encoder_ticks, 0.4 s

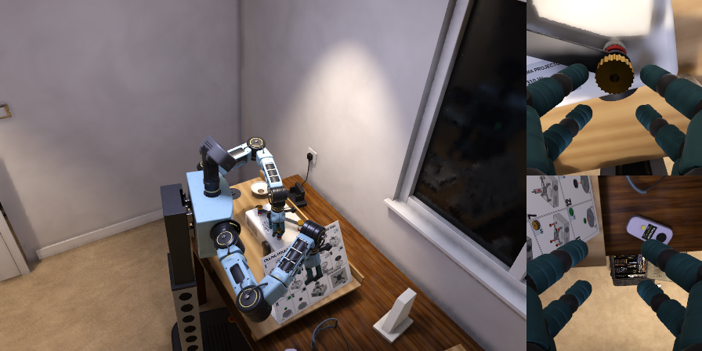R joints 111 90 -83 123 106 -113 114, 335 -370 404, 0 0 -100, 21 -98 0, 38, tips 19 -27 131, 19 28 131, -19 27 131, -19 -27 131. L joints 95 30 -101 120 -90 80 -2, 349 47 233, 0 0 -100, -4 -100 0, 37, tips 19 27 131, 19 -27 131, -19 -26 131, -19 26 131. Torso joints 759. Base. Camera -115 -1277 1607, 23 77 -60, 96 -27 3
3310,3077,1102,3453,3251,762,3349,38,19,-27,131,19,28,131,-19,27,131,-19,-27,131,3133,2384,897,3418,1022,2964,2027,37,19,27,131,19,-27,131,-19,-26,131,-19,26,131,759,0,0,2048

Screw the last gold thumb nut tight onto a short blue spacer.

3310,3078,1101,3454,3250,764,3349,39,19,-27,131,19,28,131,-19,27,131,-19,-27,131,3122,2341,908,3372,1021,2970,2710,37,19,27,131,19,-26,131,-19,-26,130,-19,26,131,760,0,0,2048
